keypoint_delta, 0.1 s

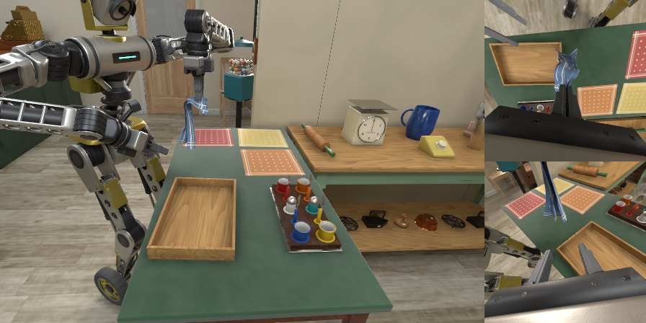R -238 340 710, 47 58 66, 84 -8 -53, 50. L -127 210 840, 0 100 0, 23 0 97, 2. Base. Camera 543, 2 46 89, 100 -4 0

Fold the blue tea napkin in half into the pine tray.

R494510511509486508506489504 L501495509502500496500500506 B500500500
